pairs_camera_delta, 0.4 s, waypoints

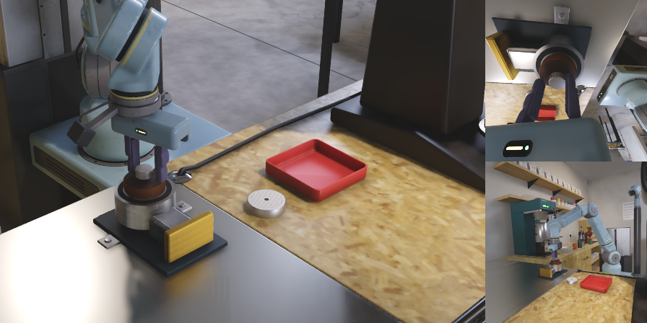R -147 4 1125, -3 86 51, -87 -27 40, 34. Camera 1597, 3 -86 -51

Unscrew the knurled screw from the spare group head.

position x=+2 y=-2 z=+4 rotation rx=-1.0 ry=+19.9 rz=+11.9
